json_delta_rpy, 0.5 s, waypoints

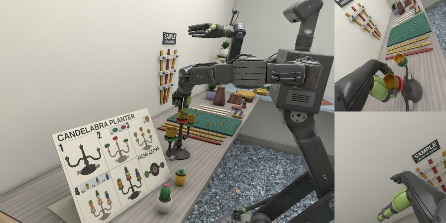R 505 -121 570, 62 75 -23, 78 -61 13, 96, tips 15 -12 123, 21 106 124, 4 106 125, -13 107 122, -28 104 102. L 483 162 201, 0 1 -100, -35 94 1, 39, tips 15 -18 124, 24 -72 125, 6 -73 125, -10 -42 56, -22 -41 51. Base. Camera 296 1258 545, 22 -93 -29, -96 -26 9

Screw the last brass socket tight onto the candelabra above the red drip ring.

{"right": {"position": {"x": 0.5, "y": 0.2, "z": -0.3}}, "left": {"position": {"x": -1.8, "y": 1.4, "z": -0.5}, "rotation": {"roll": -0.7, "pitch": -0.3, "yaw": -57.8}, "grip": 0.25, "thumb": {"thumb_x": 1.2, "thumb_y": -25.4, "thumb_z": -6.5}, "index": {"index_x": -1.0, "index_y": 11.2, "index_z": -3.0}, "middle": {"middle_x": -0.1, "middle_y": 11.6, "middle_z": -3.7}, "ring": {"ring_x": -0.5, "ring_y": -1.2, "ring_z": -0.7}, "little": {"little_x": 0.7, "little_y": 0.5, "little_z": 0.6}}, "base": {"forward": 0.1, "left": 0.0, "turn_left": 0.0}}
